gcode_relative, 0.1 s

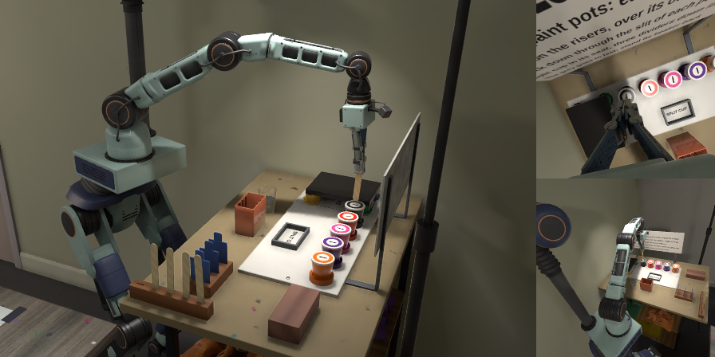R 646 312 193, 11 2 -99, 19 -98 0, 1. Base. Camera 1317 -922 775, -57 71 -41, 77 64 2

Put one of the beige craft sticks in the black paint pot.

G91 G1 X0.9 Y0.1 Z-1.3 A0.0 B0.0 C0.0 S0.0
